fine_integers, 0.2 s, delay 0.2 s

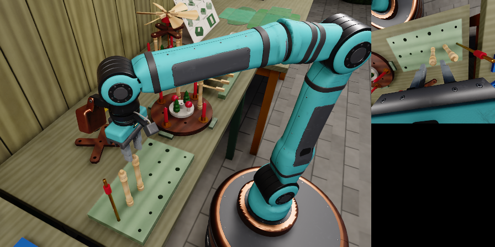R 338 442 203, 0 0 -100, -28 96 0, 35. Camera -76 694 742, 49 -54 -68, -75 -67 0
33827,44157,20340,4492,-31078,-15,3500

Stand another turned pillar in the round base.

33833,44040,16824,4491,-31077,-28,3500
